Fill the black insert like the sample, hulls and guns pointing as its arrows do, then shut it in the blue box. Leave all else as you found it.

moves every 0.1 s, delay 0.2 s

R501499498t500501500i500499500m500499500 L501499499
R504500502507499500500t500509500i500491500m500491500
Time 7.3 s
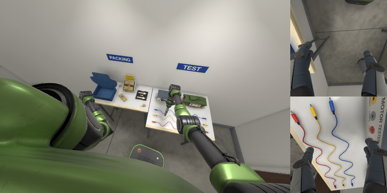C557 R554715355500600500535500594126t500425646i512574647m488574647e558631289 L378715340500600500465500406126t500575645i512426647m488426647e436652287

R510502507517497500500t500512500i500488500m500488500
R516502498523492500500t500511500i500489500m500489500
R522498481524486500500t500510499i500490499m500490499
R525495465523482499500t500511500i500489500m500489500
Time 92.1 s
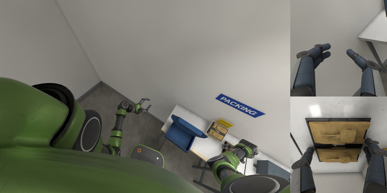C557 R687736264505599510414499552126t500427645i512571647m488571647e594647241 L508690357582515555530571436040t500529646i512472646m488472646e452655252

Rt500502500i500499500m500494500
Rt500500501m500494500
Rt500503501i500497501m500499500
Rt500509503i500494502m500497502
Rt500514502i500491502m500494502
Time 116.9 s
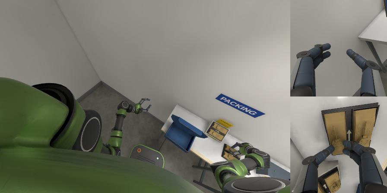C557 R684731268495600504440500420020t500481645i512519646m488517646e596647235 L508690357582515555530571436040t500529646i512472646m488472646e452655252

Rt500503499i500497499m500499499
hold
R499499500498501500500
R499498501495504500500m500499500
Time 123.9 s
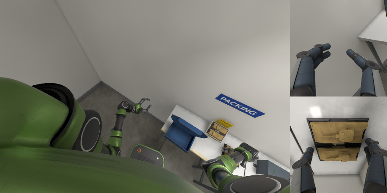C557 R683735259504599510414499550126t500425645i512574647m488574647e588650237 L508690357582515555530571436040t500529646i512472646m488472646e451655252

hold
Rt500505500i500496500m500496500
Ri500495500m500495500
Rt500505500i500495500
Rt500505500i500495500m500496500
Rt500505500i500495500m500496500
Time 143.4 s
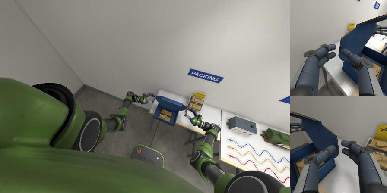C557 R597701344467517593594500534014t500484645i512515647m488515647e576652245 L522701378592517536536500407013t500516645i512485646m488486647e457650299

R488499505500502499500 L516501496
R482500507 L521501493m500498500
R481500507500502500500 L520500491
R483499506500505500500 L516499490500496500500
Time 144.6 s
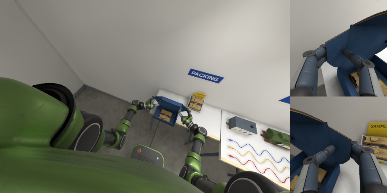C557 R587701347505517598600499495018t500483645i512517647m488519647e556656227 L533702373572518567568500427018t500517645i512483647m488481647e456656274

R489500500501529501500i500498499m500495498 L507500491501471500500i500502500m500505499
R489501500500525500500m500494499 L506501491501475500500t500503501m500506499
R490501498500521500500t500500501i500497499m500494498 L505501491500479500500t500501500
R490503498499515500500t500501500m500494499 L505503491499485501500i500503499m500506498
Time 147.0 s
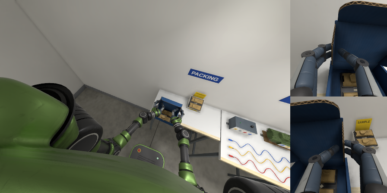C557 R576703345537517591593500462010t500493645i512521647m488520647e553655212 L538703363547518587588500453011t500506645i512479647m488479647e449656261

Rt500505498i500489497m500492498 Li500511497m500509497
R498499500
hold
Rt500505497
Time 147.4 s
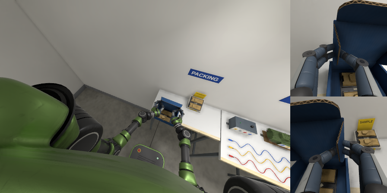C557 R576703345534517593594500466001t500498642i512517646m488515646e552655212 L538703363550518585586500449001t500502642i512483646m488484646e450656261

hold
R497501498 L500500497
R496503495 L499502494
R493506490 L497506489
R492509487 L495509485t500496498
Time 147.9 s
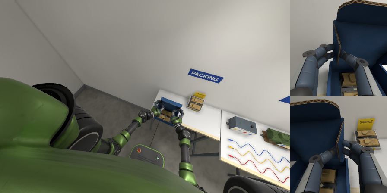C557 R576703345534517592594500466001t500498642i512517647m488515646e552655213 L538703363550518585586500449001t500502642i512483646m488484646e450656261

R490513484m500492497 L494513483
R490516483 L494515482
R491519483m500493497 L493518482
R492520484 L493520484t500495498m500506498
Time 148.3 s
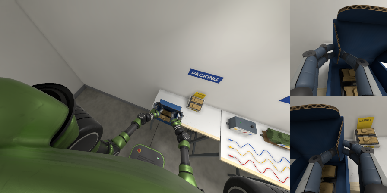C557 R574705341534517593594500466001t500498642i512516646m488515646e552655210 L536705359550517585586500450001t500502642i512483646m488485646e448656259

R495521486m500494498 L493521487
R497522487 L493521489
R499521489 L493520492
R500519491500499500500i500491497 L494519494t500494497i500510497
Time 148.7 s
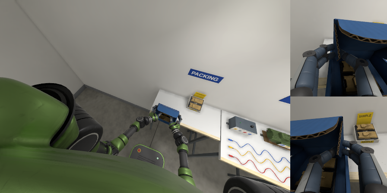C557 R572711336534517593594500466000t500498642i512516646m488514645e552654208 L533712354550517585586500449000t500502642i512483646m488486645e447656258

R500516494t500506497 L496516496m500506498
R500513497m500493497 L498513497i500508498
R500509498i500493498 L499508498
hold
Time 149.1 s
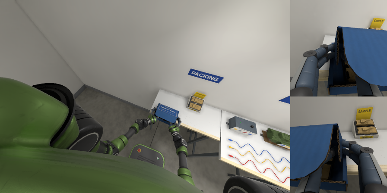C557 R572718332533517593594500466000t500498642i512514646m488514646e551654210 L531718352550517585586500449000t500502642i512485646m488486646e448656258

L500504499t500493497
hold
hold
L499503499t500495498i500505499m500505499
L498501498t500499499i500502499m500501499
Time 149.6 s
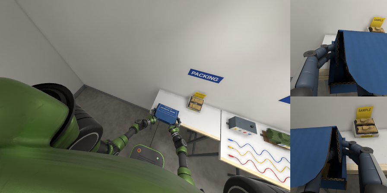C557 R572719332533516593594500467000t500498642i512514646m488514646e552655211 L531719352550517585586500449000t500502643i512485646m488486646e448656260

L495500494t500501500i500499500m500499500
L492498488t500502500i500498500m500497500
L486498475t500503500i500496500m500496500
L479497466t500506500i500495500m500495500
L465495473496500502500t500514501i500494500m500491500
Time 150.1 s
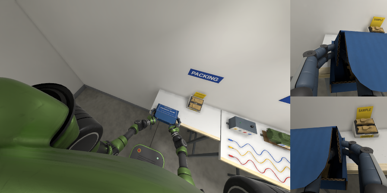C557 R572719332533516593594500467000t500498642i512513646m488514645e552655211 L529719350550517585586500449002t500503643i512484646m488484646e447656257

L455491488492500505500t500514502i500497501m500494501
L456481507486500508500t500512502i500500501m500499501
L463471520481500511500t500507501m500503500
L483462526477499514500t500503501m500503500
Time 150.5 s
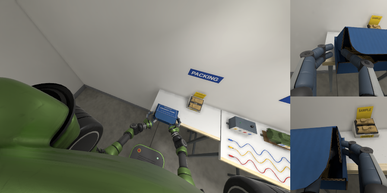C557 R572719332533516593594500467000t500498642i512513646m488514645e552655211 L519717341550522584586500449022t500517645i512479646m488477646e440653245

L505455525475499515500
L528457522476498515500
L548470519479498513500
L563486515482498511500
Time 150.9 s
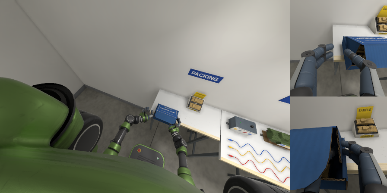C557 R572719332533516593594500467000t500498642i512513646m488514645e552655211 L512706348545549574586499448026t500522646i512480647m488479647e443652239

L571499512484499509500
Rt500507497i500495498 L574507510486499508500
L575510509487500507500
L572512507488500507500
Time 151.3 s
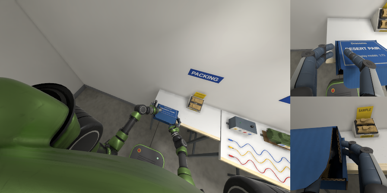C557 R572719332533516593594499467000t500498642i512513646m488514645e552655211 L531699354535571561586500450025t500522646i512480647m488479647e447656257

L567514505489500506500
L552517500491500505500
L529520493494500503500
L508521489
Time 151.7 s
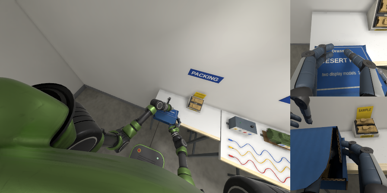C557 R572719332533516593594499467000t500498642i512513645m488514645e552655211 L556704356528582550587501450025t500522646i512480647m488479647e464655276

R499504499 L498518489
L496512492
hold
L498503498
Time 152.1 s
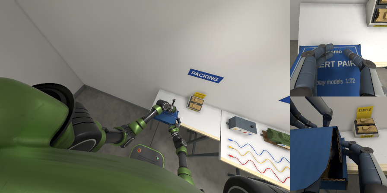C557 R571719332533516593594499467000t500498642i512514645m488514645e551655211 L563711354526585546587501450025t500522646i512480647m488479647e469654280

hold
hold
R500502498t500504498i500497499m500495498
R500501496t500501500i500499500m500499500
R499499491t500499500i500501500m500501500
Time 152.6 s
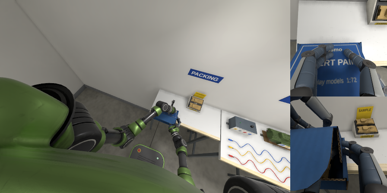C557 R571719332533516593594499467000t500498642i512514645m488514645e552655211 L562712353526585546587500450025t500522646i512480647m488479646e468654279

R496498484t500497500i500503500m500503500
R489498469499499501500t500496500i500504500m500504500
R483498456500497500500t500488501i500508500m500508500
R478498447500496500500t500485502i500506501m500509501
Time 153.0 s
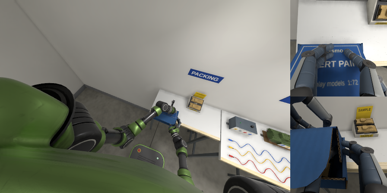C557 R571719329533517593594500467002t500496643i512515646m488515646e551654208 L562713352526585546587500450025t500522646i512480647m488480646e468654279

R476496447501494500500i500502501m500505501
R470489457500491500500t500492502m500500501
R463479472500487500500t500496501m500497500
R456467492500482500500
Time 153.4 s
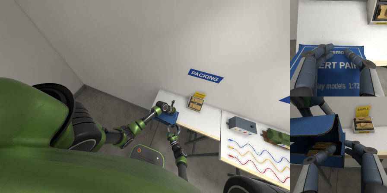C557 R564718313529518594596500471023t500483645i512522646m488523646e546650195 L562713353526585546587500450025t500522646i512480647m488480647e468654279

R452458509501479500500
R452455521501478500500
R455459527501480500500
R470474531500486500500
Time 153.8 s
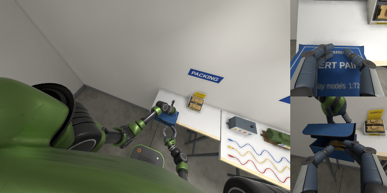C557 R550709308510518598599500489025t500479645i512520647m488521647e547646185 L562713353526585546587500450025t500522646i512480647m488480647e468654279

R485491531501492500500
R496505524
R500512515502499500500
R502515508502500500500
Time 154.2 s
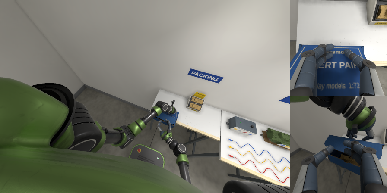C557 R538698318492517598600500508025t500479645i512520647m488521647e552648189 L562713353526585546587500450025t500522646i512480647m488480647e468654279

R502515505502500500500
R503515507503500500500
R503514508504500500500
R504513510505500500500
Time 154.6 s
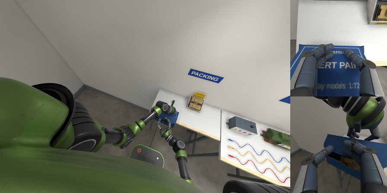C557 R538703323491515599600500509025t500479645i512520647m488520646e553651196 L562713353526585546587500450025t500522646i512480647m488480647e468654279

R504512511506500501500m500501501
R505510512505500501500m500502501
R505508512504500500500
R504505509
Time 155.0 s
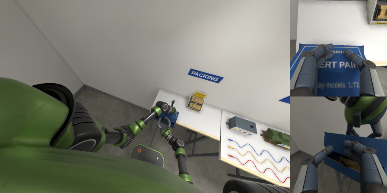C557 R540708326491509599600500509024t500479645i512520647m488519646e553653202 L562713353526585546587500450025t500522646i512480647m488480647e468654279

R502502505501500500500m500504502
Rm500505502
hold
Ri500501500
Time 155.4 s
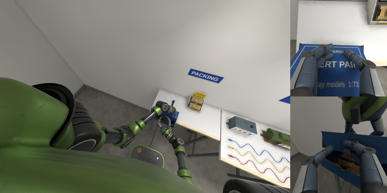C557 R541710329491505599600499509023t500479645i512520646m488518646e553654208 L562713353526585546587500450025t500522646i512480647m488479647e468654279

R499500500500501500500m500506501 L499500498
R497502499501504500500m500507502 L498502494500501500500
R495506497500506500500i500502501 L497503489500503500500
R494511493500506500500i500501500m500507502 L496506488
R494515491 L495508489
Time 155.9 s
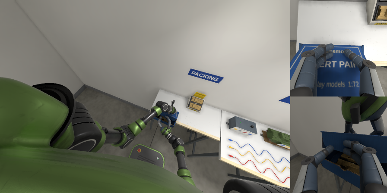C557 R541710329493505600600500507024t500479645i512520646m488519646e553654207 L562712353526585546587500450025t500522646i512480647m488479647e468654279

R495516491m500506501 L495510491
R496513492i500501501 L496512492m500502500
R496507492 L496513493
R495502491i500502501 L496515492m500502500
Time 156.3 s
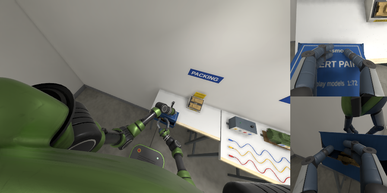C557 R540715327498505600600500502025t500479645i512520646m488521647e555654207 L562714350528584546585501448026t500522646i512480647m488478647e467654278

R494498489 L496516493
R493496487 L496516493
R492494486m500504501 L497514494
R492495485i500499500 L497511495m500502501
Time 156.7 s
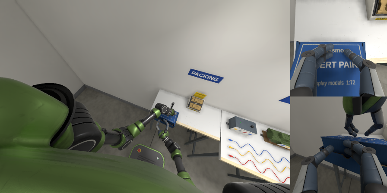C557 R538717323498505600600500502025t500479645i512520647m488521647e556654206 L561716350528584547585501448026t500522646i512480647m488479646e466654277

R492496485i500499500m500497499 L498507497m500502501
R493497488m500496499 L498507497
R496498492m500496499
hold
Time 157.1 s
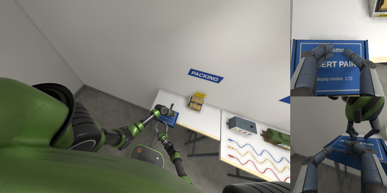C557 R535715319498505600600500502027t500479645i512521647m488525647e558653201 L561719349527584546585501448025t500522646i512480647m488480646e466654277

Lm500501501
hold
hold
R501515501497500500500 L498491497
R502530503494500500500 L494474497
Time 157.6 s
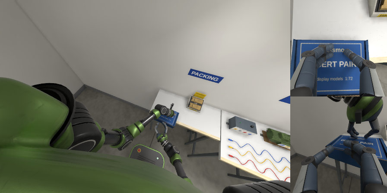C557 R535715317498505600600500502025t500479645i512520647m488521647e559652200 L561719349527584546585501448025t500522646i512480647m488480646e466654277

R504538506493500500500 L478459500
R505535509494500500500 L458454502m500499500
R507523514496500500500 L440459502
R508511518 L433463502
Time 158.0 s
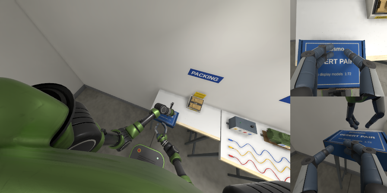C557 R535723318498510599600500502025t500479645i512520647m488521647e557653204 L558712348527585545585501448025t500522646i512480647m488481647e463655275

R510503522 L439470501
R512501524i500501500 L452478501
R513500525 L472487501
R514500526i500502500 L487494501
